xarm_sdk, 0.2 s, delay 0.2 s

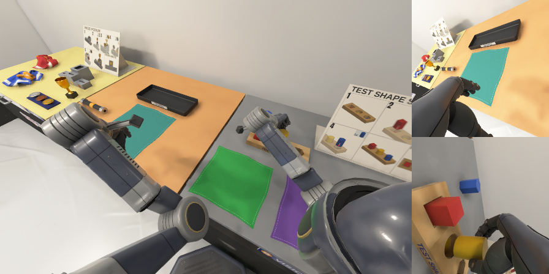R 462 -475 92, -34 -59 -73, 82 -57 8, 38, tips 15 19 124, 24 72 125, 7 72 125, -10 42 56, -22 41 51. L 499 138 176, 0 0 -100, -100 0 0, 96, tips 15 12 123, 21 -106 124, 4 -106 125, -13 -107 122, -28 -104 102. Base. Camera 109 -24 588, 64 -19 -74, -29 -96 0
right.set_servo_cartesian([461.7, -474.5, 91.6, 173.9, 42.6, 50.9])
right.set_gripper_position(339)
right.move_thumb(14.8, 19.0, 124.5)
right.move_index(23.7, 72.1, 125.3)
right.move_middle(6.5, 72.4, 125.1)
right.move_ring(-10.1, 42.1, 56.2)
right.move_little(-21.7, 41.5, 51.4)
left.set_servo_cartesian([499.4, 138.3, 176.1, 179.9, 0.1, -90.0])
left.set_gripper_position(850)
left.move_thumb(15.1, 12.0, 123.1)
left.move_index(21.1, -105.7, 124.2)
left.move_middle(4.0, -106.2, 125.3)
left.move_ring(-12.5, -106.9, 121.5)
left.move_little(-28.1, -104.4, 102.2)
base.move(0.0, 0.0, 0.0)

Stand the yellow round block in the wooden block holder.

right.set_servo_cartesian([461.2, -473.8, 89.8, 174.5, 42.8, 51.2])
right.set_gripper_position(207)
right.move_thumb(17.8, 51.8, 114.3)
right.move_index(21.7, 54.8, 120.3)
right.move_middle(5.9, 55.1, 119.2)
right.move_ring(-10.6, 41.7, 56.6)
right.move_little(-21.0, 40.6, 52.2)
left.set_servo_cartesian([499.3, 138.1, 176.1, 179.9, 0.1, -90.0])
base.move(-0.1, 0.2, 0.0)
